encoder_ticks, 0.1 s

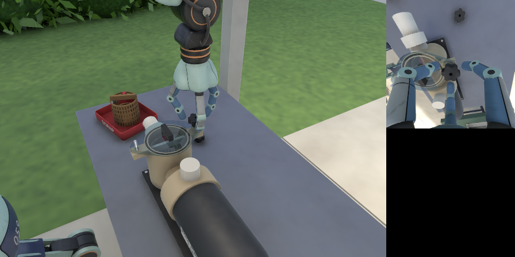R joints 2 21 98 0 50 44, 483 -15 849, 0 0 -100, 69 -72 0, 50, tips 0 -33 147, 29 16 147, -29 17 146. Torso joints 152. Base. Camera 242 -492 1248, 34 70 -63, 89 -45 -2
2068,2287,3159,2053,2619,2551,50,0,-33,147,29,16,147,-29,17,146,152,0,0,2048

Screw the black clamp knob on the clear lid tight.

2070,2287,3159,2059,2619,2204,51,0,-33,147,29,17,147,-29,17,146,152,0,0,2048
